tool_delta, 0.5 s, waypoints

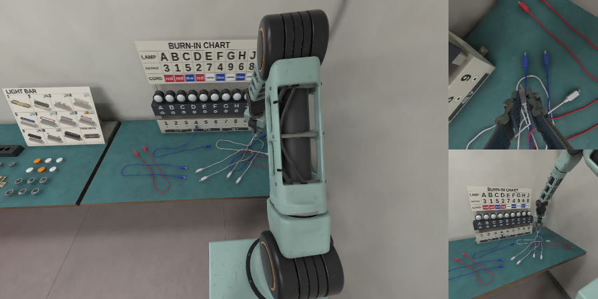R 168 613 630, 17 94 30, 83 2 -55, 11. Camera 708, 0 77 64, 100 0 0

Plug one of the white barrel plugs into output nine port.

R491461507524513446495
